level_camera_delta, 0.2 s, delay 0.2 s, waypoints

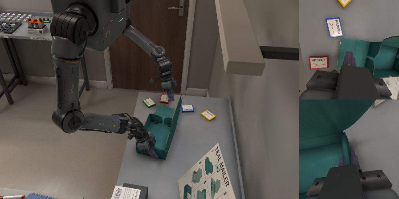R 35 1146 930, 49 87 -12, -31 4 -95, 13. L 133 1065 1276, 24 93 -28, -31 -20 -93, 0. Base. Camera 1169, 0 64 77, 100 0 0

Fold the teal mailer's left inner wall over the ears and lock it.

R500502498512500495487 L524541543469501516501 B500500500
